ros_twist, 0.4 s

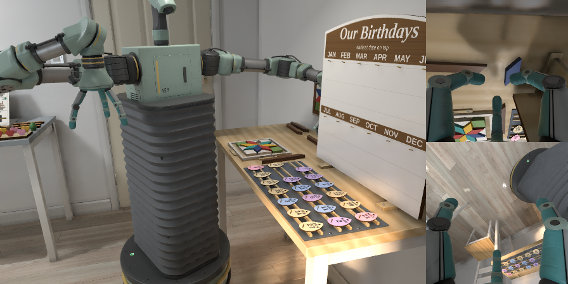R 275 -353 258, 0 0 -100, 0 100 0, 142, tips 0 -82 147, 71 41 147, -71 41 147. L 488 505 62, 4 -4 -100, 99 11 4, 46, tips 0 32 133, 27 -16 133, -27 -15 133. Base. Camera 1195 -625 468, -76 57 -31, 60 80 -4

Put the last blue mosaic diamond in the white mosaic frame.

right_twist: {linear: {x: 0.000, y: 0.000, z: 0.000}, angular: {x: 0.00, y: 0.00, z: 0.00}}
right_gripper: {position: 0.142}
right_thumb: {thumb_x: 0.000, thumb_y: 0.000, thumb_z: 0.000}
right_index: {index_x: 0.000, index_y: 0.000, index_z: 0.000}
right_middle: {middle_x: 0.000, middle_y: 0.000, middle_z: 0.000}
left_twist: {linear: {x: 0.017, y: -0.015, z: -0.012}, angular: {x: -0.06, y: 0.00, z: -0.72}}
left_gripper: {position: 0.047}
left_thumb: {thumb_x: 0.000, thumb_y: 0.000, thumb_z: 0.000}
left_index: {index_x: 0.000, index_y: 0.000, index_z: 0.000}
left_middle: {middle_x: 0.000, middle_y: 0.000, middle_z: 0.000}
cmd_vel: {linear: {x: 0.000, y: 0.000}, angular: {z: 0.000}}
